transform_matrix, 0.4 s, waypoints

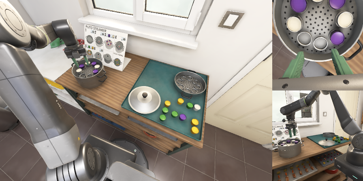R 394 -469 977, 0 0 -100, -77 -64 0, 54. Base. Camera -143 -71 1446, 21 -55 -81, -93 -36 0
matrix: 0.642 -0.767 0.000 0.394 -0.767 -0.642 0.001 -0.469 0.000 -0.001 -1.000 0.977; gripper: 0.054
base: 0.000 0.000 0.000

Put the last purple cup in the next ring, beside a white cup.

matrix: 0.671 -0.742 -0.002 0.242 -0.742 -0.671 -0.001 -0.458 -0.001 0.002 -1.000 0.954
